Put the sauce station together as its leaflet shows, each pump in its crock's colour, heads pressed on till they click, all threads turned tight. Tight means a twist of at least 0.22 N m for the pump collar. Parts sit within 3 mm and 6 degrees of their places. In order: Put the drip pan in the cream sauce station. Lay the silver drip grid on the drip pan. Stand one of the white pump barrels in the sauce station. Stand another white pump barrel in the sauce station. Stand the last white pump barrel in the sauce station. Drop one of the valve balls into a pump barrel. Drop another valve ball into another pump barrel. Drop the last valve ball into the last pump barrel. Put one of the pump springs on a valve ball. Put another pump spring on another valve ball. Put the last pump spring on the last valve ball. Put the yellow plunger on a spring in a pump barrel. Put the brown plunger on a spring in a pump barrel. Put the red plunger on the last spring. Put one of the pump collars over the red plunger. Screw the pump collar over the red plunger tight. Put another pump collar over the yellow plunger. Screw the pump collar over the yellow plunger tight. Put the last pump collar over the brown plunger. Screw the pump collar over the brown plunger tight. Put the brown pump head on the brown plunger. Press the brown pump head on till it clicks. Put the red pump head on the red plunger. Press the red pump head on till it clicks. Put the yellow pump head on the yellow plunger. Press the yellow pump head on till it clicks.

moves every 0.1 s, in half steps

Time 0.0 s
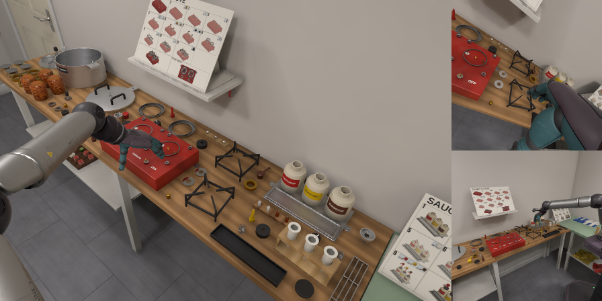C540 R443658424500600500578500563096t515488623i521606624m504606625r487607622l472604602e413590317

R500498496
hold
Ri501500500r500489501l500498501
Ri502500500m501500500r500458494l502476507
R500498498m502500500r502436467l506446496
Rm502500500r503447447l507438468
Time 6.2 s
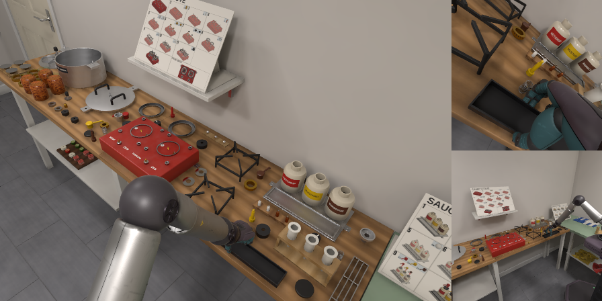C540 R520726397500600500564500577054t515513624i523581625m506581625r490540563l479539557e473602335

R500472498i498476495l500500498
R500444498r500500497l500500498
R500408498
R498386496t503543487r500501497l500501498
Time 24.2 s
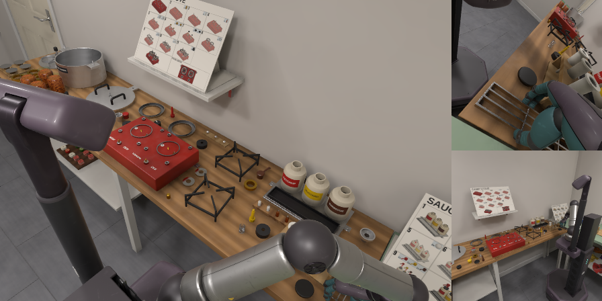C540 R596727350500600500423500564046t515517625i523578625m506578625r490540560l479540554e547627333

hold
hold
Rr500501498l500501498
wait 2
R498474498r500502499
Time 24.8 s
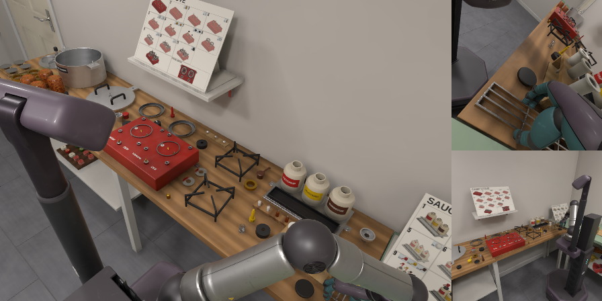C540 R596727350500600500423500564046t515517625i523578625m506578625r490541556l478542551e547626333

R498444498
R498406498
R496380500500502500500e458458505
R496364506500512500500
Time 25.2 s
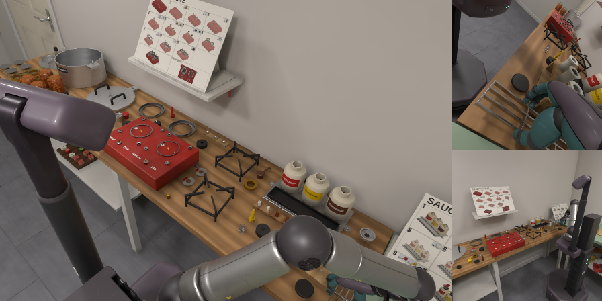C540 R596716350500600500423500564046t515517625i523578625m506578626r490543556l478542551e543622333

R491362515500522500500
R480370535502534500500
R465382552502542500500
R445400571502548500500
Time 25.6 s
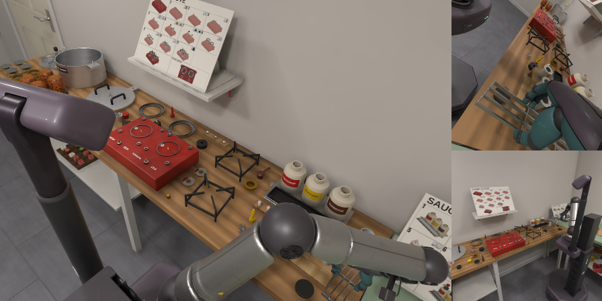C540 R595698353500600500432500573046t515517625i523578625m506578626r490543556l478542551e533614333

R431416582500550500500
R420436591500550500500
R413452597500550500500
R413468601502550500500
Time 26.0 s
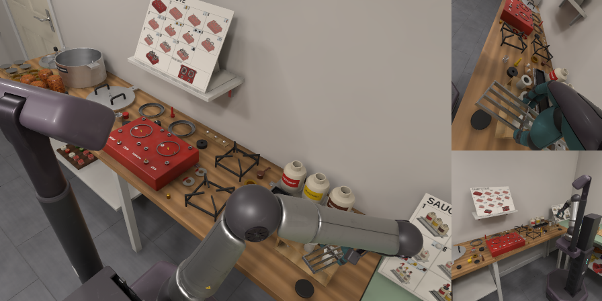C540 R583684368500600499456501590046t515517625i523578625m506578626r490543556l478542551e515605336

R415480605502550500500
R421492611502550500500
R430502616502550500500
R442512620502550500500
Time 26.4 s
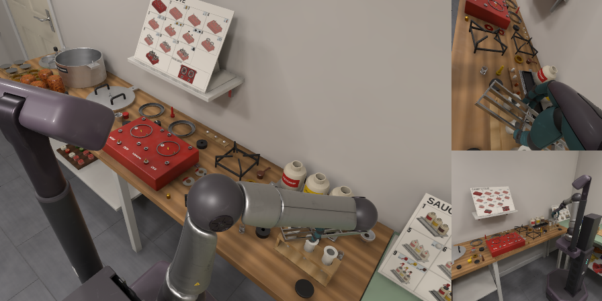C540 R570682385500600500482500598046t515517625i523578625m506578626r490543556l478542551e500600336

R456520623500550498500
R472528628500550498500
R485534629500550498500
R499540630502550498500
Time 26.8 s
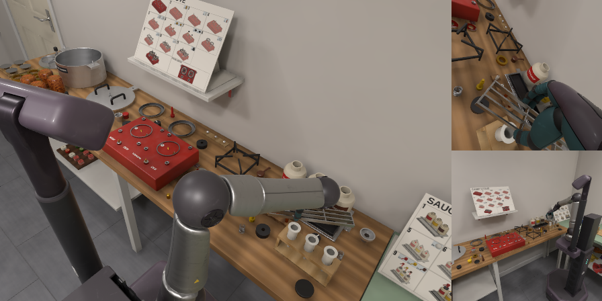C540 R565686402500600499506501600046t515517625i523578625m506578626r490543556l478542551e495600337

R510544629502550498500
R522548626502550498500
R530552622502550498500
R538558617502550498500
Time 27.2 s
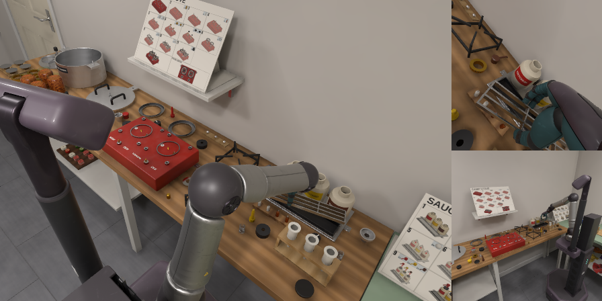C540 R566693422500600499533501594046t515517625i523578625m506578626r490543556l478542551e502602345

R543564611502548498500
R542570593500546498500
R539574575500540498500
R527572546500528498500
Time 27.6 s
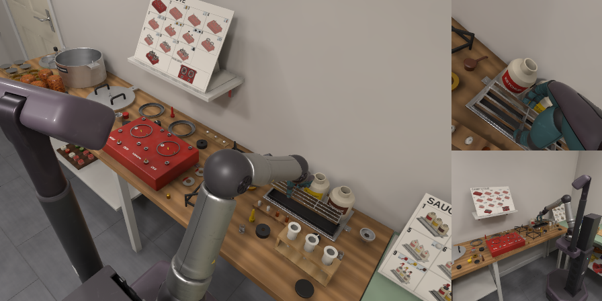C540 R573705441499600500559501581046t515517625i523578625m506578626r490543556l478542551e507607362

R517566523500516498500t502536489m500481493
R508546507
hold
hold
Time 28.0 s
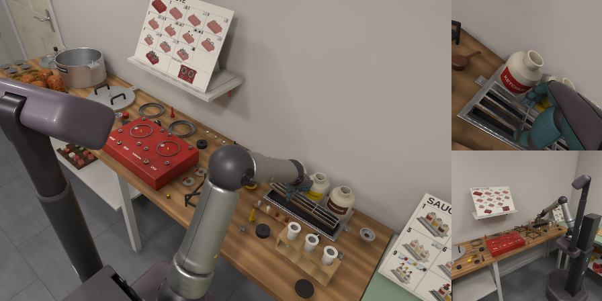C540 R575713444500600500564500577046t515517625i523578625m506578625r490543556l478542551e509611369

R500500496500500498500
hold
hold
R500502494508494495500
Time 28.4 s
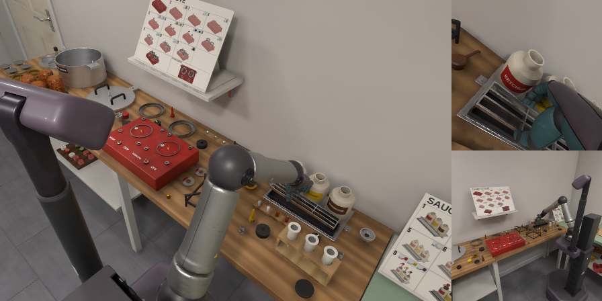C540 R575714444500600500564500577046t515517625i523578625m506578625r490543556l478542551e509611369

R501508492517490491500
R499512488523492485500
R499514488525496482500
R497512492519500485500
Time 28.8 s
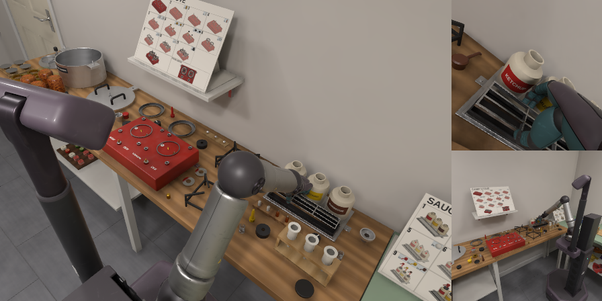C540 R575715444505600509561490579046t515517625i523578625m506578625r490543556l478542551e515610362

R496512494
R498508498506506496500
R498504498502510500500
R500502500498512502500
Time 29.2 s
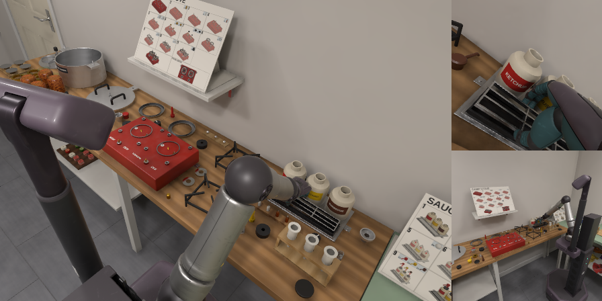C540 R575717443510598515562482576046t515517625i523578625m506578625r490543556l478542551e517611361

R500502500494510506500
R504504500487506509500
R506506502481502513500
R506510502477498515500
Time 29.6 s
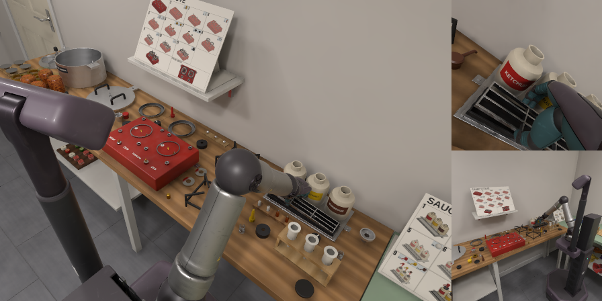C540 R575718443506599510566489575046t514517625i524578625m507578625r490543556l478542551e512611367

R504510502479496515500
R504510500483496511500e494516534
R504508498492496505500e499512520
R500506498
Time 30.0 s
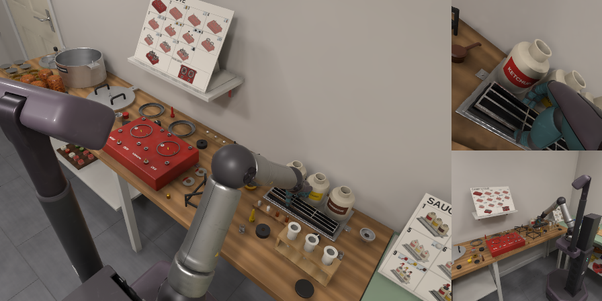C540 R575720444499600500564501576046t514517625i523578625m507578625r490543556l478542551e510613373

hold
hold
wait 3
Rt504536489i499481496
R502498496
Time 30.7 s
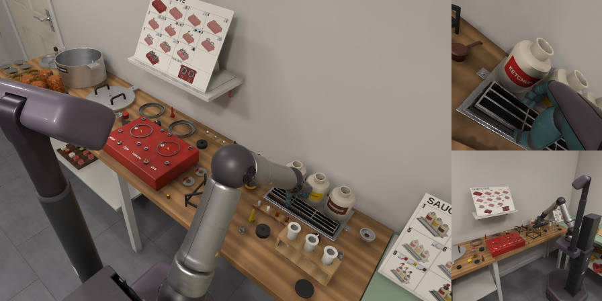C540 R575721444499600500564501577046t515517625i524578625m507578625r490543556l478542551e510614373

hold
hold
hold
Rt503528493i498486498m499486496
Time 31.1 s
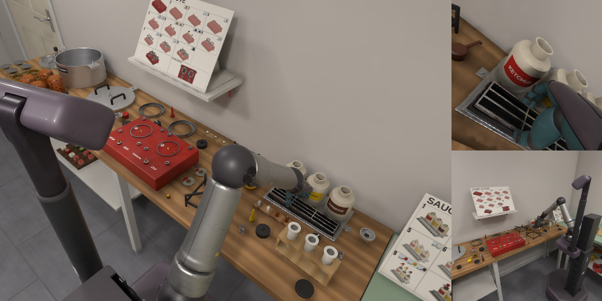C540 R576721443499600500564501577046t515517625i524577625m507578625r490543556l478542551e511614373

Rt501510499i499495500m500495499
Rt500499500i500501500m500501500
Rt500497500i500503500m500503500
Rt500496500i500505500m500505500
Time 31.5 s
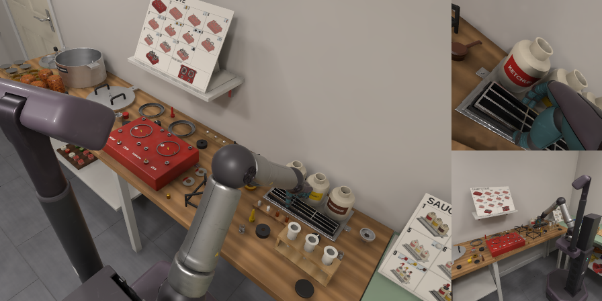C540 R576721443499600500564501577051t515514625i524580626m507580626r490543556l478542551e511614373

Rt500492500i500508500m500508500r500498504l500498504
R500500498t500495500i500503500m500503500l500499503
Rt500498500r500498507l501498506
Rr500500504
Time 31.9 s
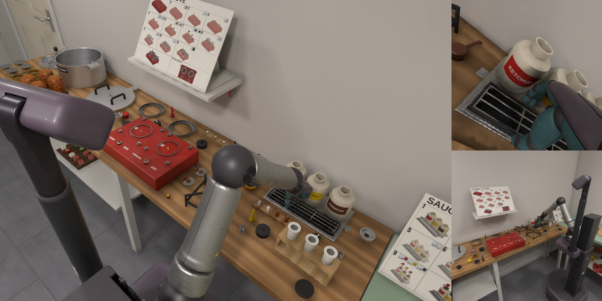C540 R576721443500600499564501577061t515509625i524584626m507584626r490541561l478540556e511614373

Rr500500503l500500503
R500494496t500504500i500497500m499497500r500499504l500500503
R500470496500498500500t500508499i499496500m499495499r500499503l500500502
R501442490500494500500t501521497i499490499m499489498r500500499l501500499
